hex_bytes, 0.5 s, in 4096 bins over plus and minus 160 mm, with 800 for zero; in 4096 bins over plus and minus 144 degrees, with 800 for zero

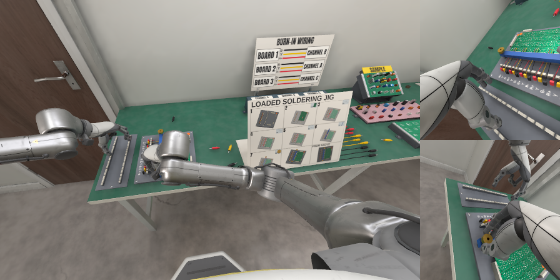R -203 549 329, -4 100 0, -84 -3 54, 18, tips 15 31 134, 26 65 136, 7 65 135, -11 46 60. L -383 528 434, 0 100 -1, -40 -1 -92, 79, tips 11 -5 134, 25 -100 136, 7 -101 135, -11 -43 71. Base. Camera 598, 0 75 66, 100 0 0

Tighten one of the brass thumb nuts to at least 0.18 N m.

800800800800800800F7C8007F4800800800800800800800800800800A6A42E7FD8018025CC9A18237397FF8008E87FB7FF8E1801800800800800800800
